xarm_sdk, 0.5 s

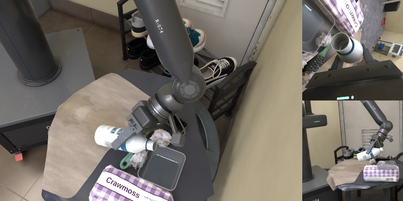R 609 259 576, 11 -74 -67, 33 -61 72, 52. Camera 892 230 1151, -55 19 -81, 32 95 1
arm.set_servo_cartesian([608.5, 259.1, 576.3, 132.7, 10.4, 17.7])
arm.set_gripper_position(401)

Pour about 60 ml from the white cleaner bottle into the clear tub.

arm.set_servo_cartesian([611.8, 256.2, 570.8, 127.4, 18.2, 16.4])
arm.set_gripper_position(325)
